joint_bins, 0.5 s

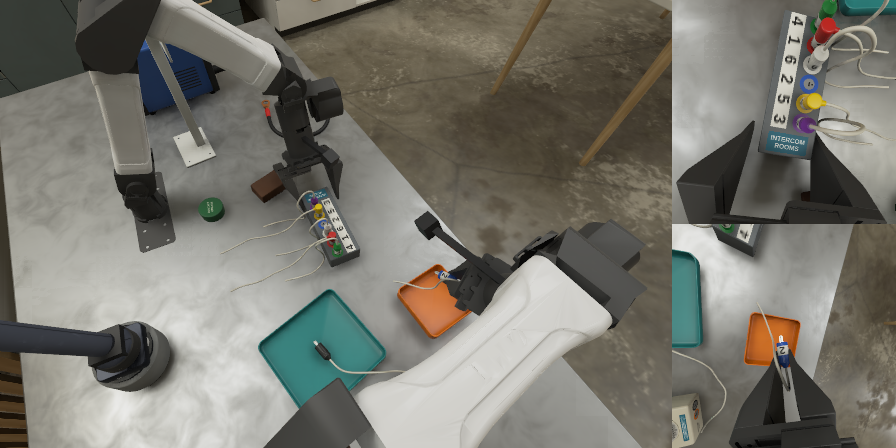R joints 12 38 61 69 72 70, 495 -113 114, 13 34 -93, 81 50 30, 13. L joints 4 18 115 45 64 95, 388 162 26, 1 -45 -90, -100 -1 -1, 73. Camera 260 -237 606, 20 49 -85, 92 -39 -1

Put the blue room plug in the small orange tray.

114 153 131 123 95 139 9 129 125 122 143 144 127 248
